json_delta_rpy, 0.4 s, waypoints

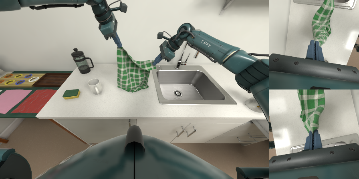R 620 -126 1138, 18 52 -83, 98 -1 21, 2. L 620 81 1246, 30 -30 -90, -95 0 -32, 2. Base. Head 0 46. Camera 110 0 1422, 70 0 -72, 0 -100 0

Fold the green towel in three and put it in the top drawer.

{"right": {"position": {"x": -54.8, "y": -6.9, "z": -61.8}, "rotation": {"roll": -5.3, "pitch": 14.9, "yaw": -0.9}, "grip": 0.00}, "left": {"position": {"x": -47.5, "y": 1.9, "z": -84.8}, "rotation": {"roll": 0.0, "pitch": 11.2, "yaw": 0.0}, "grip": 0.02}, "base": {"forward": -0.1, "left": -0.1, "turn_left": 0.0}}
